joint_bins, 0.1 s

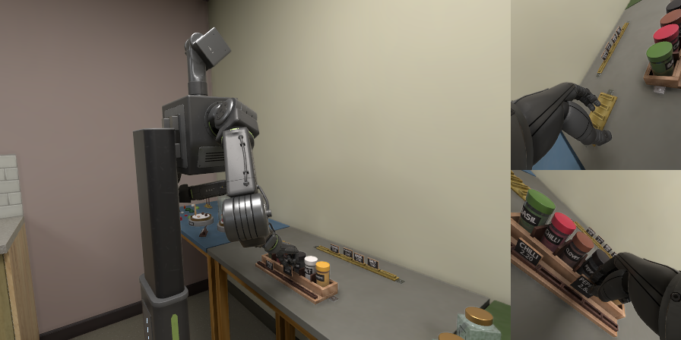R joints -28 42 -40 118 -43 -48 80, 273 -186 894, 20 -1 -98, 98 0 20, 0, tips 12 36 104, 20 46 106, 6 46 105, -8 33 51, -15 28 52. L joints -16 25 -13 121 -156 61 172, 372 167 957, 0 0 -100, -87 50 0, 45, tips 13 -10 105, 20 -68 105, 6 -68 106, -9 -34 55, -18 -33 50. Torso joints 938. Base. Camera -328 -899 1341, 55 83 -11, 83 -56 -3

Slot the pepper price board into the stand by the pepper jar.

129 123 128 123 126 128 130 2 128 128 128 128 128 128 128 128 128 128 128 128 128 128 128 128 128 128 128 128 128 128 143 128 128 128 128 128 128 128 128 128 128 128 128 128 128 128 128 128 128 128
